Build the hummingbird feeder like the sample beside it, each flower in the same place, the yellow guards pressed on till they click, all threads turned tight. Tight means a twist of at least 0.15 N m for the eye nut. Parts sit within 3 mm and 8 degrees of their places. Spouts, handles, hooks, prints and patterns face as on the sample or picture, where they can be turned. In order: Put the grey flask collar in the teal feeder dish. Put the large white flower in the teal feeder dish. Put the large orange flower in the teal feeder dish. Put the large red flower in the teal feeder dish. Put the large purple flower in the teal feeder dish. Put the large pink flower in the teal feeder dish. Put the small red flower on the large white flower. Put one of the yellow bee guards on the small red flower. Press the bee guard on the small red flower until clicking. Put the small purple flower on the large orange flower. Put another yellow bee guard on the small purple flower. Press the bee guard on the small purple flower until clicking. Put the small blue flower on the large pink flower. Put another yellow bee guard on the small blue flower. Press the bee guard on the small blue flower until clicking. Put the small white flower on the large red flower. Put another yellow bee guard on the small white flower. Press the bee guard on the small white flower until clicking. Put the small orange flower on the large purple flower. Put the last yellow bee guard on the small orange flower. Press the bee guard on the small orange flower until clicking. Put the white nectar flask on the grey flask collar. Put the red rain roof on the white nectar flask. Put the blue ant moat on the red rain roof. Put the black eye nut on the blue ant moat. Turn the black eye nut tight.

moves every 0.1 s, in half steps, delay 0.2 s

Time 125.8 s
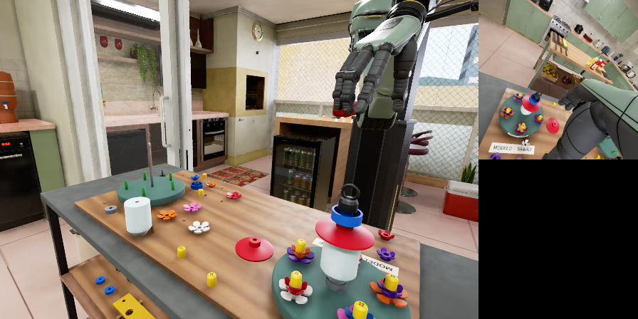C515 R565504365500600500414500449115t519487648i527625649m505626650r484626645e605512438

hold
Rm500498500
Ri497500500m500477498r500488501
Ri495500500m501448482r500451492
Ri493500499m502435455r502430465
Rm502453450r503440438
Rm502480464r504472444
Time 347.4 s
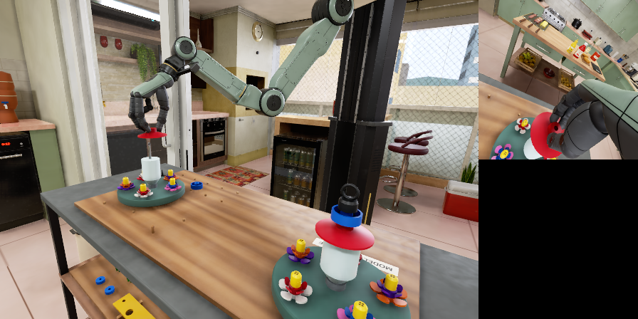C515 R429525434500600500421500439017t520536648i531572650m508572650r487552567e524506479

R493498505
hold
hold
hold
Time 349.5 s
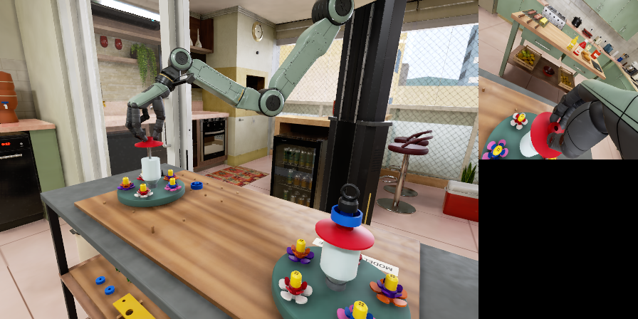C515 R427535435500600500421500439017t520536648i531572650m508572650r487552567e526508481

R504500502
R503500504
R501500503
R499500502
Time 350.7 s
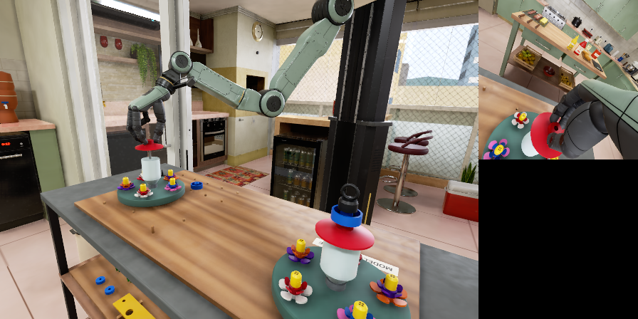C515 R428536435500600500421500439017t520536648i531572650m508572650r487552567e526508481

R500548500
R502520501
R502504501
hold
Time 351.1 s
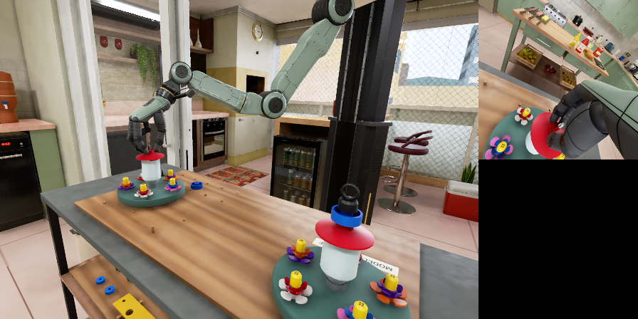C515 R428545435500600500421500439017t520536648i531572650m508572650r487552567e528510482

hold
Rt501506498i499497499m500496498
Rt500501500i500499500m500499500
Rt500499500i500501500m500501500
Rm500501500
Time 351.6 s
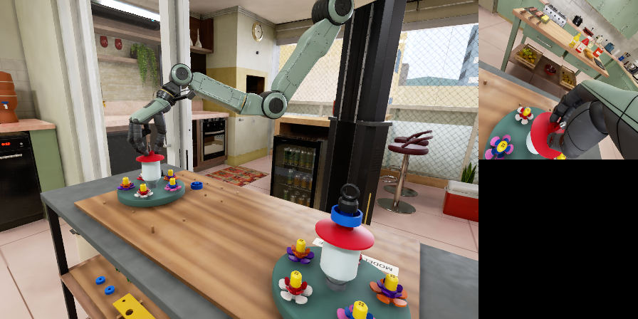C515 R428545435500600500421500439018t520536648i531572650m508572650r487552567e528510482

Rt500499500i500501500m500501500
Ri500501500m500501500
Rt500495500i500505500m500505500r500500501
Rt500495500i500507500m500509499r500498505
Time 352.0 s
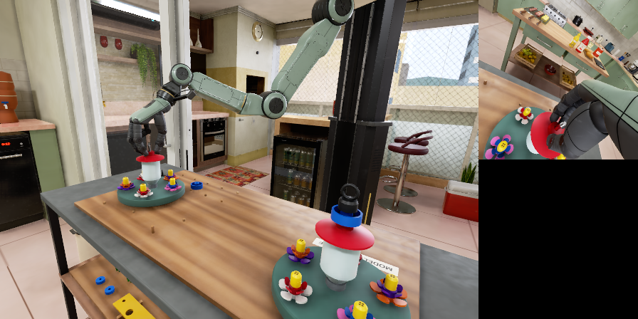C515 R428545435500600500421500439022t519534649i531574650m508575650r487552567e528510482

Rm500507500r500498506
Rt500499500m500503500r500499506
Rt500501500r500499506
Ri500501500r500499506
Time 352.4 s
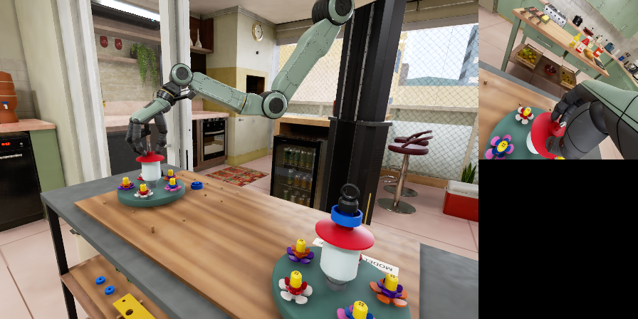C515 R428545435500600500421500439033t519529649i531581650m508582650r487550572e528510482

Rr500498505
hold
R501486498
R504464497
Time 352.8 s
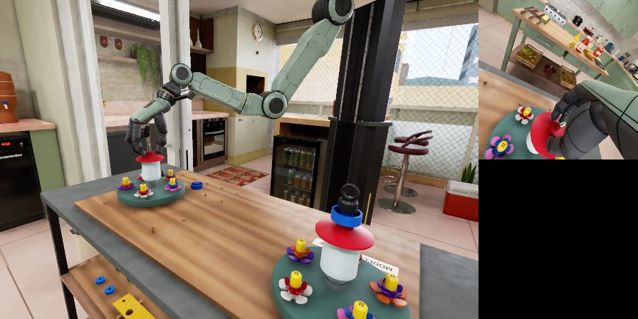C515 R428545435500600500421500439033t519530649i531582650m508582650r487549579e528510482

R514458489500490500500
R532474476500476500500
R547496465500466500500t500497500i500504500m500504500
R552514464500462500500t500493500i500507500m500507500
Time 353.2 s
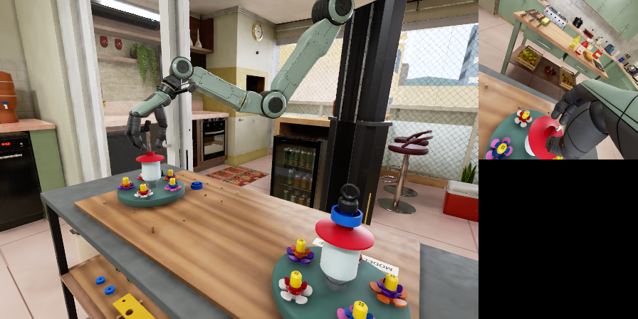C515 R430539434500600500424499435033t519530649i531582650m508582650r487548580e528509481

R551526474501464498500t500490500i500510500m500510500
R552536491501464498500
R547542508500464500500
R541542525498464499500
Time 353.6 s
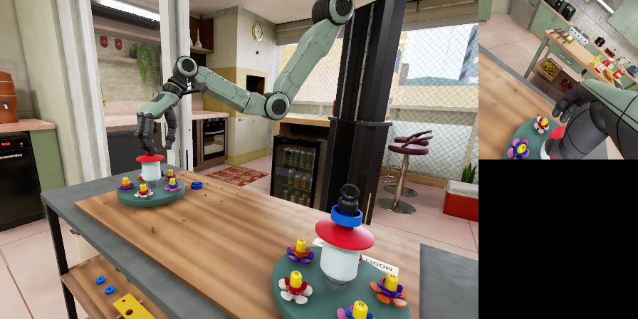C515 R441542427500600500445500416049t519523649i531590650m508590650r487548580e532512481

R537542537499464497500
R533542541501462498500
R529542544501462498500
R524540546500464500500
